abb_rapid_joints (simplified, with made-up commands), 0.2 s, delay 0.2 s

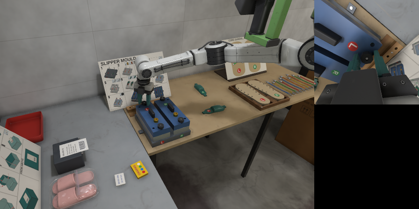R joints -23 75 -93 56 79 -79 -59, 801 472 84, 0 0 -100, 66 75 0, 38. Torso joints 486. Base. Camera -56 762 717, 75 -32 -58, -39 -92 1
MoveAbsJ [-22.7,74.6,-92.7,55.8,78.6,-79.1,-58.8], v10, fine, tool0;
g_MoveTo 37.7;
Set_torso [486.3];
Set_base [0.0,0.0,0.0];

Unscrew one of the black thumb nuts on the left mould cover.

MoveAbsJ [-23.0,72.4,-88.3,55.3,74.4,-81.3,-3.8], v100, fine, tool0;
